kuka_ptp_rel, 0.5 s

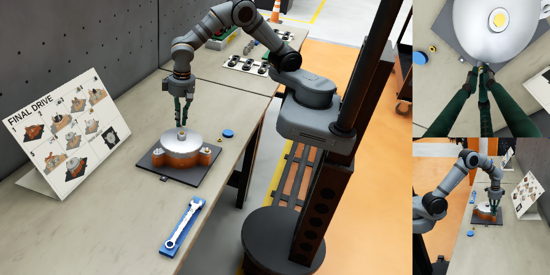R joints 24 -64 42 90 -15 56 29, 519 206 96, 0 0 -100, 6 100 0, 14. Torso joints 774. Base. Camera 63 1203 818, 26 -77 -58, -92 -37 8

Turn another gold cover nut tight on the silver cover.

PTP_REL {A1 -0.87, A2 1.04, A3 -0.47, A4 0.95, A5 0.19, A6 -0.71, A7 -63.84}
